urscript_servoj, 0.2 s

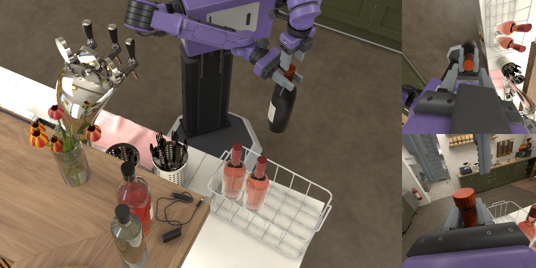R joints 144 26 59 125 12 57 102, 517 50 198, 87 48 -12, 49 -87 0, 33. L joints 145 2 57 50 21 -138 113, 498 39 282, 0 0 -100, 34 -94 0, 50. Torso joints 831. Camera 1415 -576 1486, -52 19 -83, 33 95 1
servoj([2.5145, 0.4457, 1.0331, 2.1886, 0.2141, 0.9956, 1.7862]) # right
rq_move(165) # right
servoj([2.5301, 0.0266, 0.9939, 0.8664, 0.3612, -2.4011, 1.9650]) # left
rq_move(121) # left
set_torso([0.831])

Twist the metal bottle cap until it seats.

servoj([2.5215, 0.4480, 1.0357, 2.1915, 0.2258, 0.9940, 1.7809]) # right
rq_move(255) # right
servoj([2.5366, 0.0443, 0.9985, 0.9077, 0.3316, -2.3642, 1.9522]) # left
